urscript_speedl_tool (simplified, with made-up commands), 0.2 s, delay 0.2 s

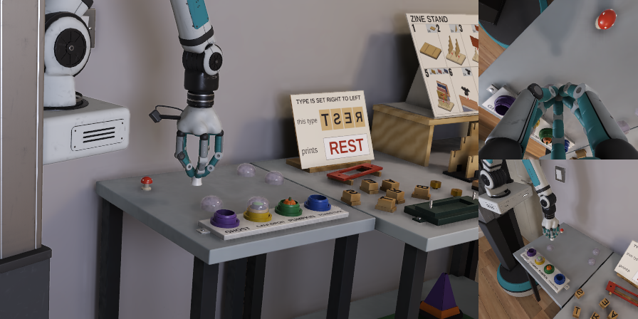R -57 497 1721, 1 100 2, 82 -2 58, 12, tips 0 -13 147, 14 -4 147, 9 12 147, -8 12 146, -13 -4 146. Base. Camera 1427, 2 26 97, 100 -8 0

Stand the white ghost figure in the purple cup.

speedl(in_tool([-0.236, -0.006, 0.001, 0.01, 0.00, 0.53]), a=5)
rq_move(255)
set_thumb([0.000, 0.000, 0.000])
set_index([0.000, 0.000, 0.000])
set_middle([0.000, 0.000, 0.000])
set_ring([0.000, 0.000, 0.000])
set_little([0.000, 0.000, 0.000])
set_base([0.000, 0.000, 0.00])
